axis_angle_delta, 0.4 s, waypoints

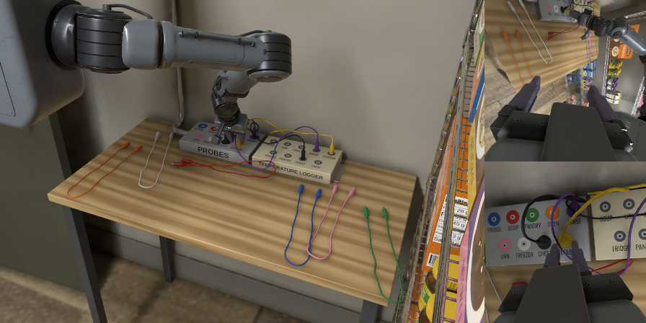R 565 -278 78, 51 4 -86, 7 -100 0, 26. L 350 145 373, 3 -73 -68, -32 -65 69, 94. Base. Camera -647 -811 844, 77 33 -54, 39 -92 0

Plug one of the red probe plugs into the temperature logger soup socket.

right position: -5.0 -0.5 8.5; rotation: -0.32 -0.16 0.93 16.0
left position: 0.0 0.0 0.0
base: 0.0 0.0 0.0
